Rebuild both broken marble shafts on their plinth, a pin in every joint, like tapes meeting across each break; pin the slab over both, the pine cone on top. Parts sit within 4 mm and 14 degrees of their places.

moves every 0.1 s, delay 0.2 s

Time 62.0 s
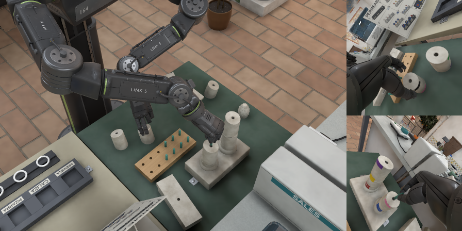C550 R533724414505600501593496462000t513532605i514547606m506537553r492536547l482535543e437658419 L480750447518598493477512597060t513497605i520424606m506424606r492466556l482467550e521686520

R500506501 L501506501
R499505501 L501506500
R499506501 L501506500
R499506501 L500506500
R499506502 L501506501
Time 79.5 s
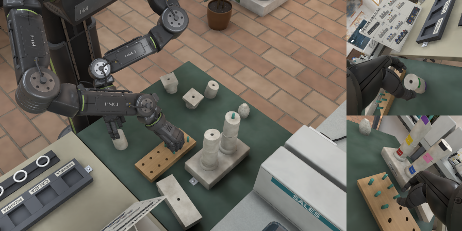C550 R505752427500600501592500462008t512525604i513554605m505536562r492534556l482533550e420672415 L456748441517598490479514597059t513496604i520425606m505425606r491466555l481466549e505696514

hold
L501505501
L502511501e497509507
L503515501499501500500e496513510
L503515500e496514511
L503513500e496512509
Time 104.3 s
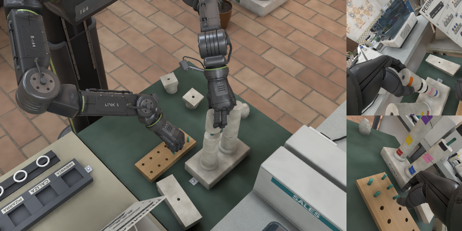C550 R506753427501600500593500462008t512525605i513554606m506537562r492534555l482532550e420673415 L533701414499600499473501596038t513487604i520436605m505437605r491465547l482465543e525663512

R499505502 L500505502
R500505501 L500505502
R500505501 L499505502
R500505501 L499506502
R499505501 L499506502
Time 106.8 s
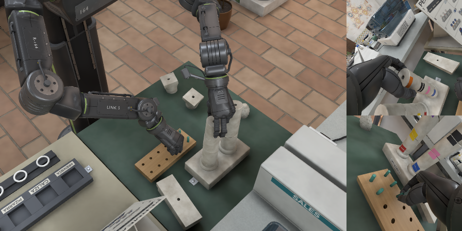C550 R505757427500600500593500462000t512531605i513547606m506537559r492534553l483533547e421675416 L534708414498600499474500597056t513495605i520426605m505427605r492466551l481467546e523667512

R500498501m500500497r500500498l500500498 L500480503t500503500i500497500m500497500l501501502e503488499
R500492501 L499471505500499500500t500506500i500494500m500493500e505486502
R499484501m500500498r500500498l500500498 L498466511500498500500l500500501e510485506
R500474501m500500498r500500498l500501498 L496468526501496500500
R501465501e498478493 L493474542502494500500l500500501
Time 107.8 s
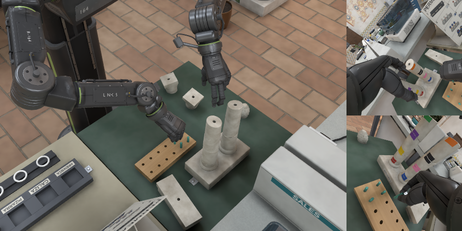C550 R508732427500600499593499462000t512531605i514547606m506538553r492535548l482535543e419663412 L530697439499600503458497591069t513502605i520420605m505419605r492466555l482467550e539658531

R523439503t502510497r500501499e515469502 L492542554507485501500e511491527
R530442503e521472505 L492547550507485501500e507497520
R535445503500500499500e527474508 L492550546506485500500e504499512
R541449504 L493553543506486500500e502504508
R545454505499500499500 L493554541506486500500e501507505
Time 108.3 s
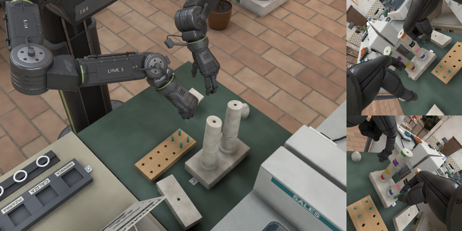C550 R520707428501600499593498462000t512531605i514547606m506538553r492535547l482535543e425649413 L526716461497599511439490579069t513502605i520420605m505420605r492466555l482467550e544654543

R550460505499500499500 L494555538505487500500e500514504
R553466505 L494556535505488500500e499520503
R551476504 L494553531504491500500
R546485504 L495548526503493500500
R534497503 L496538520
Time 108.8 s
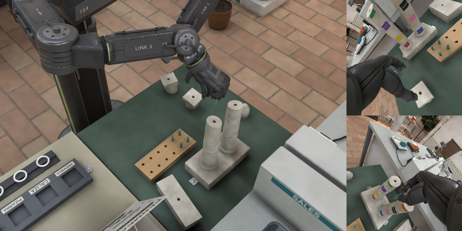C550 R542692429501600498593498462000t512531605i514547606m506538553r492535547l482535543e443642422 L524740477495598517426484566069t513502605i520420605m505419605r492466555l482467550e544660545

R522505502499501498500 L497527513
R510507500 L497515507
L498506503
Rt503510497r499501500
hold
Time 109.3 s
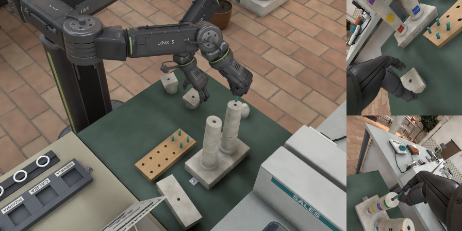C550 R550693430502600498592497462000t512531605i514547606m506538553r492535547l482535543e452644429 L523750481494598518425484564069t513502605i520420605m505420605r492466555l482467550e543668547

hold
hold
hold
R497500500 L499499499
hold
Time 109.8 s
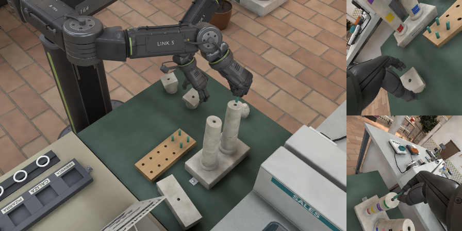C550 R550693430503600498592496462000t514531605i514547606m506538553r491536547l482535543e452644429 L524750481494598518425484564069t513502605i520420605m505419605r492466555l482467550e543668547

L499499499
hold
hold
R499499500500499501500 L499500500
R499500500501499501500 L500501501
R499502500502499502500 L500503501
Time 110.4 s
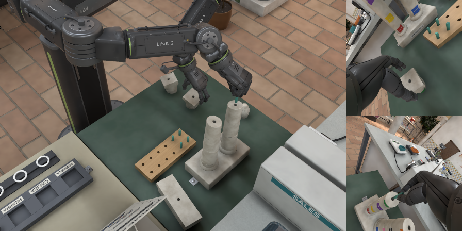C550 R550693429503600498592497462000t514531605i514547606m506538553r491536547l482535543e452644428 L524749481494598518425484564069t513502605i520420605m505420605r492466555l482467550e543668547

R498504500 L499504502
R498506500 L499505502
R498506500 L498506502
R498506501 L499506502e499501497
R499506501 L498506502
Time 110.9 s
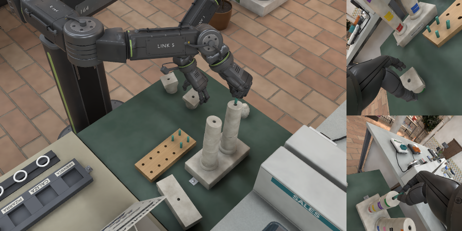C550 R550695429501600499593499463000t514531605i514547606m506538553r491536547l482535543e452646429 L524752481494598518425484564069t513502605i520420605m505420605r492466555l482467550e542669547

R499506501 L499506501
R499505500 L499506501
R498505500 L499505501
R498505500
R498506501t501509497
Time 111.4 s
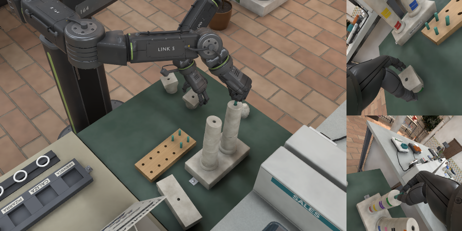C550 R550698429501600499593499463000t514531605i514547606m506538553r491536547l482535543e452647429 L524754482494598518425484564069t513502605i520420605m505420605r492466555l482467550e542670546

R499506501
R499505501
hold
hold
hold
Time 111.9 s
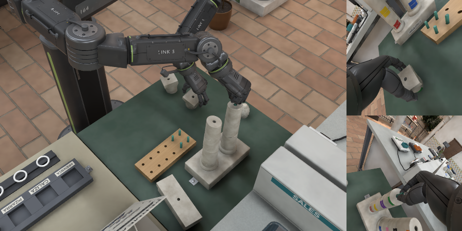C550 R550700429501600499593499463000t514531605i514547606m506538553r491536547l482535543e452649429 L523755482494598518425484564069t513502605i520420605m505420605r492466555l482467550e542670546

Rt501513495i502486494l500500501 L499499501500501500500
Rt501514495i502485494m500500501r500500501 L499499502t500497500i500502500m500503500
Rt500505498i500495498m500500501r500500501 Lt500495500i500505500m500505500
Rt500499500i499501500m500500499r500500499l500500499 Lm500505500
Rt501498500i500502500m500500499r500500499l500500499 Lt499496500i500505500m500505500
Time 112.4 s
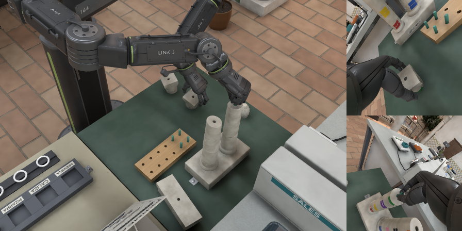C550 R550700429501600499593499463000t513531605i514547606m506538554r491536548l482535543e452649429 L523755482494598518426484565063t513498605i520423605m505423605r492466555l482467550e542670547

Rt501498500i500502500 Lt499496500i500505500m500505500
Rt500498500i500502500 Lt500496500i500505500m500505500
Rt500495500i499506500m500500502r500500501l501500501 Lt500496500i500505500m500505500
Rt499497500i499504500r500498503l501498502 Lt500496500i499500500m500500501
Rm500499506r500498505l501498504 Lt501486499i499507500m500507499r500500499l500500499
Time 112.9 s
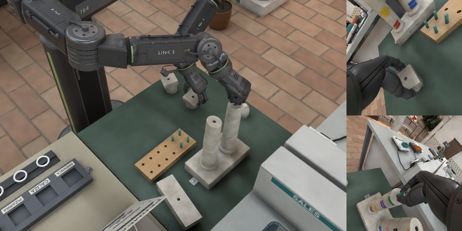C550 R550700429501600499593499463006t514526605i514552606m506538554r491536547l482535543e452649429 L524755482494598518426484565053t513494605i520428605m505428605r492466555l482467550e542670547

Rm500499503r500499503l500499503 Lt502470495i499515499m500514497r500500497l500500498
R498498500t499499500i499501500m500499506r500500502l500500505 L499498500t504458488i498522496m499521494l501500498
R498490500r500500502 L499490500l501499498
R497481500t500499500m499500504 L499480499t504458487i498524496m499522494r500500498l501499498
R491476499r500500502 L501466495499500499500r500500498
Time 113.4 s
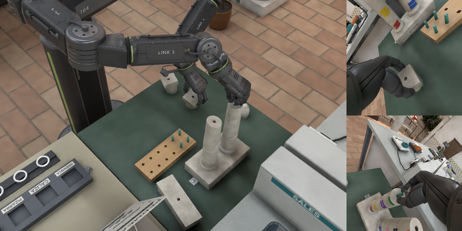C550 R550700429501600499593499463007t513525605i513554606m506536560r491534552l482533548e452648429 L523754482494598518426484565050t513492605i519429605m505429605r492466553l482467548e542670547

R481478497r500500502e486486489 L504453491499501499500r500500498l500500498e505475500
R467489495 L506445485498501499500e506468500
R454504494 L508441481497502499500t503458486r500500498l500500498e505459497
R446519496r500500501 L509440478497502499500e503454494
R444530499 L510440477496502499500e500458493
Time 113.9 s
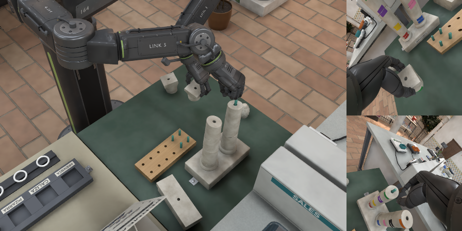C550 R538694427501600499593498463008t513525605i512554606m505536562r491534555l482533549e443643422 L526733477496599515426487566049t513492605i520430606m505430605r492466550l482466545e545658548

R446538504 L510441476496502499500r500499498l500499498e499465496
R450543509 L512442475496502499500e498469497
R455549513 L513444473496502499500e497475495
R460552516501500501500 L514445471495502498500e496475494
R466555518 L515447469495502498500e494478489
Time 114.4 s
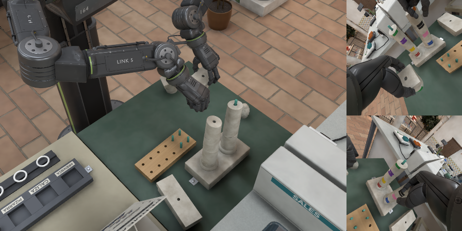C550 R518709429502600499593498463008t513525605i512554606m505536562r491534555l482533549e426649413 L531710467497599510428491569049t513492605i520429606m505430605r492465548l482465543e544643546

R471557519 L516448467495502498500t502458486r500499499e493480487
R477559519 L518451464495502499500e492484483
R482559519 L519454461495502499500e490487478
R488556516 L521461457496502499500e488492473
R492551512 L522468454496502499500e485496467
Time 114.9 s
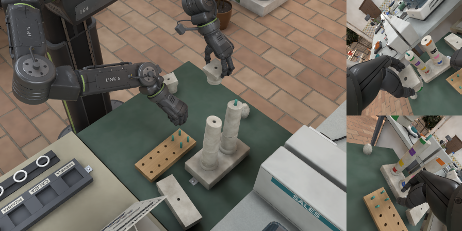C550 R506737437501600500593499462008t513525605i512554606m505536562r491534555l482533549e421663413 L539687449499600503430497572049t511492605i520430606m505429605r492464547l482465543e541634540

R495540507 L522480455496502499500e484501465
R497529504 L520490460e484507465
R498515502500500500500 L515500470e487513470
L510506480e491516480
R499501501 L505507491e495511488
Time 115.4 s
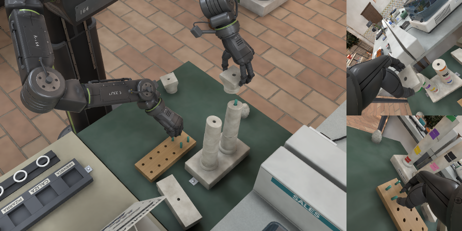C550 R505752440500600500593500462008t513525605i512554606m505536562r491534555l482533549e423674416 L548681431499600500432500573049t511492605i520430606m505429605r492464547l482465543e535635526

Le498507494
hold
hold
hold
Lt505458487i499522496
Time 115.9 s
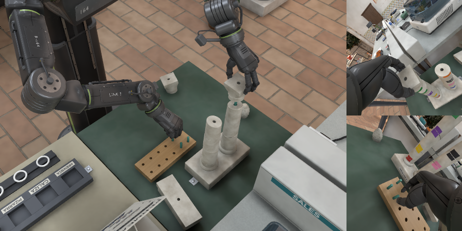C550 R504752440500600500593500462008t513525605i512554606m505536562r491534555l482533549e423674416 L549683429500600499432501573049t511492605i520430606m505429605r492464547l482465543e534637524

hold
R500499501
R500498502
L499498503
hold
R500499501 L499498502t506458486
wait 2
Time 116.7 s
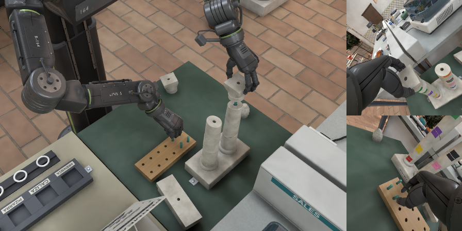C550 R505752440500600500593500462008t513525605i512554606m505536562r491534555l482533549e423674416 L549683430500600499432501573049t511492605i521430606m505430605r492464547l482465543e534637524

hold
hold
R499500501 L500499502
R499501501 L502500502499498501500
R498503501500501500500 L502502501
R499504501 L501503501
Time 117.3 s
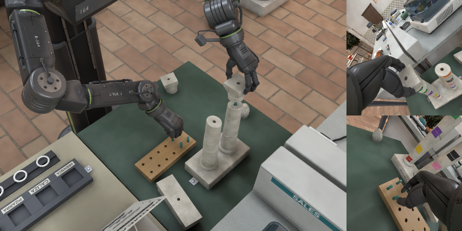C550 R505752440500600500593500462008t513525605i512554606m505536562r491534555l482533549e423674416 L550683430500600499431501572049t513492605i521430606m505430605r492464547l482465543e534638524

R499505501 L500504501
R499505501 L499505501499500500500
R499505501 L499505502
R499505501 L499505502
R500506501 L500505501
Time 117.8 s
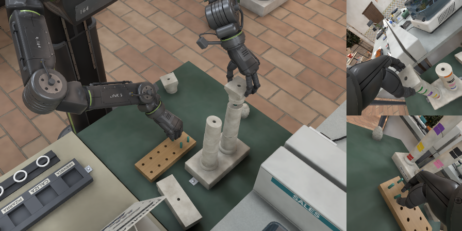C550 R505755440500600500592500462008t513525605i512554606m505536562r491534555l482533549e423675417 L550686429499600498431501572049t513492605i521430606m505430605r492464547l482465543e534639524

R500506501 L499505501
R499504501 L499506501
R499502501 L499506501
L499506501
L499505501
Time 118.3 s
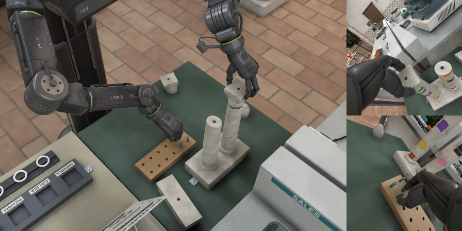C550 R505757440500600500592500462008t513525605i512554606m505536562r491534555l482533549e423677418 L550689429499600498431501572049t513492605i521430606m505430605r492464547l482465543e535641524

L499504501
hold
hold
hold
hold
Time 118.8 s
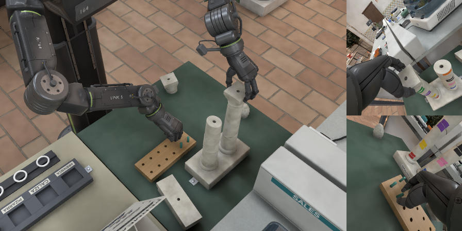C550 R505757440500600500592500462008t513525605i512554606m505536562r491534555l482533549e423677418 L550691429499600498431501572049t513492605i521430606m505430605r492464547l482465543e535642524

R499499500 Lt503461488i498521496m500520495
R499499500500499501500t500503500i501495500 L500501501t501473495i498514498m500513497
Rt500506500i501493500 Lt500491500i499505500m500505500
Ri501492500 Lt501500500i500499500m499500500
Rt500505500i501492499 Lt501501500i501498500m500499500
Rt500505500i501493499 Li501498500m500498500
Rt500504498i501494498 Lt500501500i500497500m500497500
Rt501509496i502491496m500500498r500500498l501500499 Lt500505499i500495500m500494500r500501501l500500501
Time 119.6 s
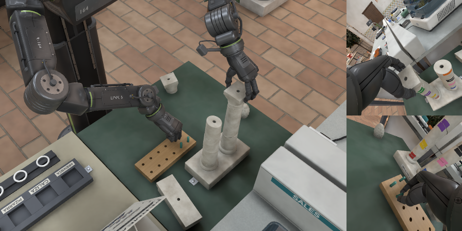C550 R504757440500600500593501462000t513529605i514547606m505536562r491534555l482533549e423677418 L550691429499600498431501572055t513495604i521428605m505428605r492464547l482465543e535642524

Rt501510496i502490496m501500497l501500498 L499499501t500511499i500490500m500489500r500502503
Rt501511496r500500498 Lt500508500i500492500m500492500r500501505l500501503
Rt501510497i501490497m500500497r500500498l500500498 Lt500503500i499496500m500497500l501503504
R499498501m500500497r500500498l500500498 L499497502i499500500r500500502l501502505
R499493501 L499489502i499501500r500500503
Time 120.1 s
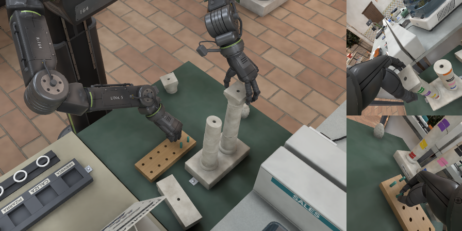C550 R504757440499600500593501462000t512530604i515546606m506537559r492534553l482533548e423677418 L550691429499600498431501572073t513504604i520418606m505418605r492466551l482466545e535642524

R499485500i501489496m500500497r500500498l500500498 L498480503i500501500
R501476500 L495471507r500500503l500500501e500483504
R503467499 L489468514500502499500l500500501
R506456496t502510497m500500498r500500498l501501498 L480475525500503499500l500500501
R508447493500500499500e499468491 L472488537501504498500
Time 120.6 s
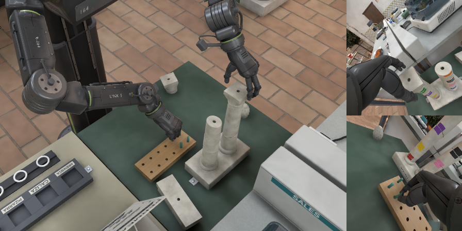C550 R505750439500600500593500462000t512530604i514546606m505537555r492534550l482533545e423673416 L549683431500600497431502572071t513503604i520419606m505419605r492466555l482468549e535637526

R511442491e501464492 L466503545501505498500
R513440490i502490496m500501499r500501499l500501499e503463494 L464515549501506497500
R515439488499500500500e503466496 L463525550501508497500
R516439486499500499500e504467498 L464531549502508497500
R517441485e504467499 L465535548502508497500
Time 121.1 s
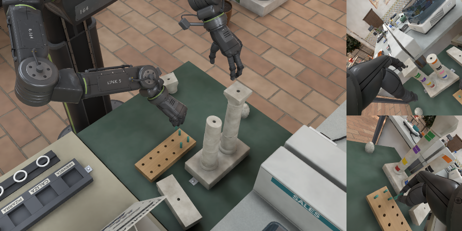C550 R510725435501600500593499462000t513530604i514546606m505537553r492535548l482535543e422658412 L535684449504600497437505578071t513503604i520419606m505419605r492466555l482467550e542634541

R519442483r500501499 L466538547502508497500
R521444482 L467540546501509497500
R524445479500500499500 L468541545501509497500
R528450476 L469544544501509497500e504523515
R531458473499500499500 L470545543502509497500
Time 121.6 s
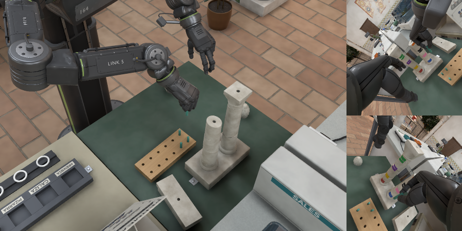C550 R519701427502600499593498462000t513530604i514546606m505538553r492536547l482535543e424645413 L521700469510599497448507585071t513503604i520419606m505419605r492466555l482467550e546641552

R531474472499500499500 L471546542502509497500
R529490474e523500510 L473546541501508497500
R522503481e521503509 L474548540501508497500
R514510487 L475549539501507497500
R506509494 L476551539501507497500e496538510
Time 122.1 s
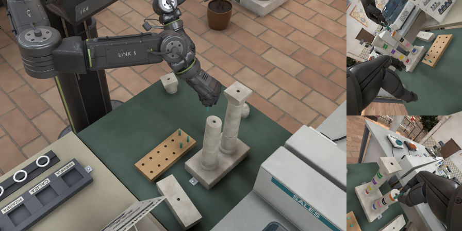C550 R532690416502600499593498463000t513530604i514546606m505538553r492536547l482535543e433642417 L510721487515599497460509591071t513503604i520419606m505419605r492466555l482467550e547654558

L478551537500506497500e493542515
R499502500t503510497 L481548533500505498500e490545522
L485544528e487546529
L490535521500502499500e486538527
L494526514e489527523
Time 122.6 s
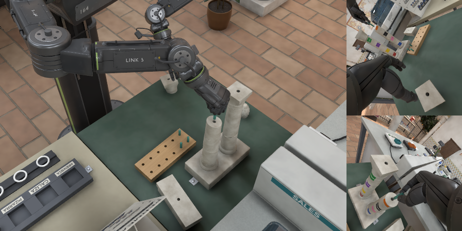C550 R533693414503600499593497463000t514530604i514546606m505538553r492536547l482535543e435643417 L501742502518598496468509594071t513503604i520419606m505419605r492466555l482467550e544673566

L497515507e493515514
R499499500
hold
hold
hold
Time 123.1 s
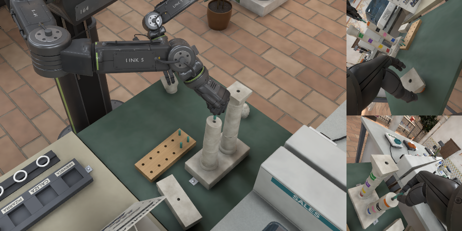C550 R534693414503600499593497463000t514530604i514546606m505538553r492536547l482535543e435643417 L500749505519598496469510594071t513503604i520419606m505419605r492466555l482467550e541680572

hold
hold
hold
L499500499
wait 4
R499501501 L500500501
R499502500501501501500 L500502502e498503506
R499504500 L501504502e496506508
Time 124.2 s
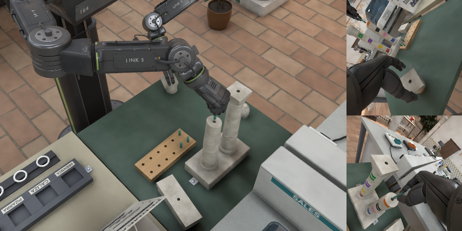C550 R534693414503600499593497462000t514530604i514546606m505538553r492536547l482535543e435643417 L500749505519598496469510594071t513503604i520419606m505419605r492466555l482467550e540680572

R499505501 L501505501e495507508
R498506501 L501506500
R498506501 L500506500
R498506500 L500506500
R499506500 L500506500
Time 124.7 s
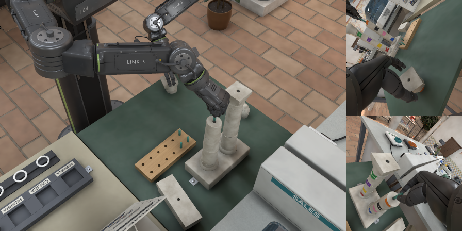C550 R533696414502600500592498462000t514530604i514546606m505538553r492536547l482535543e436644418 L501752505519598496469510594071t513503604i520419606m505419605r492466555l482467550e539683574

R499506500 L501506500
R499506501 L501506501
R499506501 L500504501
R499506501
R499506501 L499500500
